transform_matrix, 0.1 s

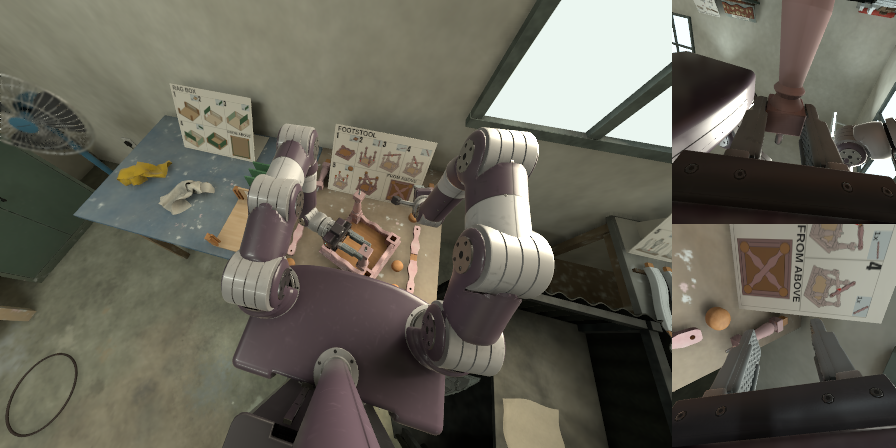R 533 -151 982, 75 2 -67, 65 21 73, 53. L 258 -1 1017, -35 -94 3, 94 -35 1, 35. Base. Camera 4 17 1674, 44 12 -89, 26 -97 0
right matrix: -0.159 0.647 0.746 0.533 0.977 0.214 0.022 -0.151 -0.145 0.732 -0.666 0.982; gripper: 0.053
left matrix: 0.000 0.938 -0.346 0.258 -0.034 -0.346 -0.938 -0.001 -0.999 0.012 0.032 1.017; gripper: 0.035
base: 0.000 0.000 0.000

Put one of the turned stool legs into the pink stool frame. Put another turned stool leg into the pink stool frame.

right matrix: -0.359 0.614 0.703 0.548 0.876 0.481 0.028 -0.188 -0.321 0.626 -0.710 0.948
left matrix: -0.002 0.926 -0.379 0.250 -0.033 -0.378 -0.925 -0.033 -0.999 0.011 0.032 0.998; gripper: 0.000
